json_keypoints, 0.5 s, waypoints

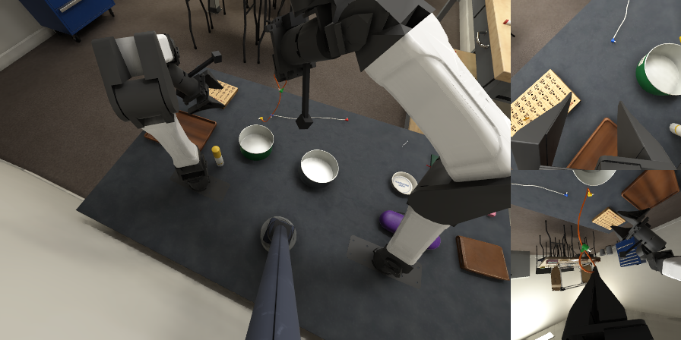R 279 137 308, 52 60 -61, -76 65 1, 0. L 341 349 112, 38 -41 -83, -85 -52 -14, 75. Camera -103 25 624, 40 18 -90, 40 -92 0
{"right": {"points": [217.3, 64.4, 381.6, 286.7, 130.0, 308.4, 271.6, 143.1, 308.5]}, "left": {"points": [295.2, 397.7, 211.3, 300.7, 324.4, 105.2, 381.0, 373.4, 118.0]}}

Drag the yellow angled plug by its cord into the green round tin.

{"right": {"points": [226.5, 92.8, 387.3, 289.5, 168.0, 317.4, 273.0, 179.3, 317.7]}, "left": {"points": [295.2, 397.8, 211.2, 300.6, 324.5, 105.1, 381.0, 373.5, 117.9]}}
